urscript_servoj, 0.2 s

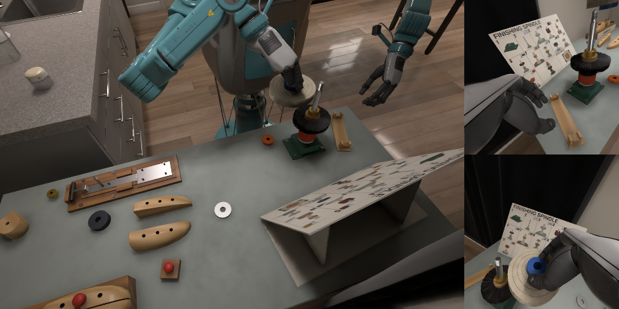R joints 86 50 -43 130 71 -92 82, 481 -144 300, 3 45 -89, 100 -7 0, 22, tips 15 21 124, 15 72 125, 6 45 63. L joints 100 66 -97 119 88 -38 35, 482 161 131, -20 -41 -89, -90 44 0, 33, tips 15 -23 124, 23 -71 125, 7 -71 125. Torso joints 210. Base. Camera 865 -467 661, -56 22 -80, 43 90 -5
servoj([1.5065, 0.8713, -0.7421, 2.2656, 1.2472, -1.6113, 1.4330]) # right
rq_move(195) # right
set_thumb([0.015, 0.021, 0.124]) # right
set_index([0.015, 0.072, 0.125]) # right
set_middle([0.006, 0.045, 0.063]) # right
servoj([1.7415, 1.1527, -1.6885, 2.0828, 1.5411, -0.6590, 0.6109]) # left
rq_move(166) # left
set_thumb([0.015, -0.023, 0.124]) # left
set_index([0.023, -0.071, 0.125]) # left
set_middle([0.007, -0.071, 0.125]) # left
set_torso([0.210])
set_base([0.000, 0.000, 0.0000])

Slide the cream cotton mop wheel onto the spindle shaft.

servoj([1.6014, 0.6983, -0.7982, 2.2117, 1.2160, -1.6753, 1.4925]) # right
rq_move(235) # right
set_thumb([0.016, 0.032, 0.122]) # right
set_index([0.016, 0.061, 0.124]) # right
servoj([1.7411, 1.1532, -1.6885, 2.0833, 1.5410, -0.6581, 0.6110]) # left
set_thumb([0.016, -0.024, 0.124]) # left
set_middle([0.007, -0.072, 0.125]) # left
set_base([0.000, 0.000, 0.0001])
